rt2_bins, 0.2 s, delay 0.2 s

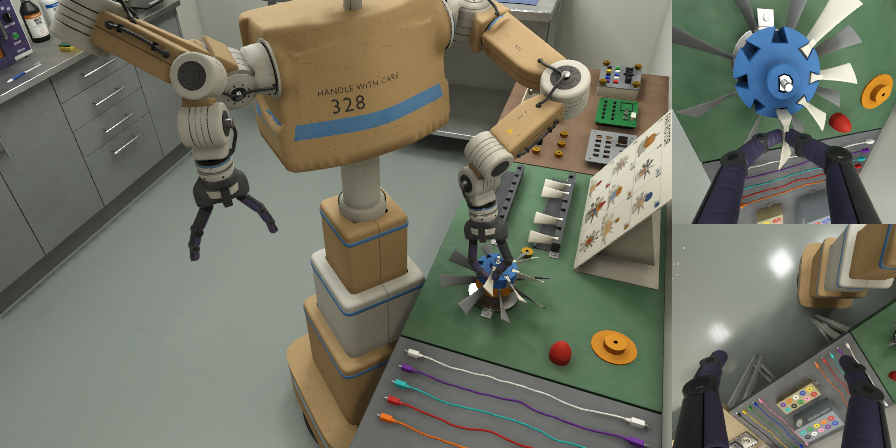R 272 -386 1167, 0 0 -100, 0 100 0, 126, tips 0 -74 146, 0 74 147. L 366 138 901, 31 2 -95, 71 66 24, 0, tips 0 7 145, 0 -7 146. Base. Camera 1056 -497 1809, -72 28 -63, 42 90 -8

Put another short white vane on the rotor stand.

0 128 128 128 128 128 128 0 128 128 128 128 128 128 128 128 127 129 128 127 255 128 128 128 128 128 128 128 128 128
